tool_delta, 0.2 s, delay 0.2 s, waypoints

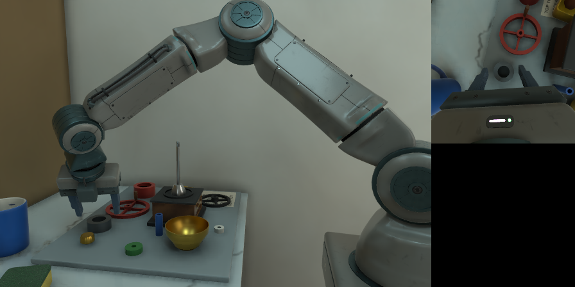R -260 257 616, -9 86 50, 98 0 18, 68. Camera 316, 0 17 99, 100 -1 0

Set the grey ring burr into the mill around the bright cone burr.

R499500501500500500500
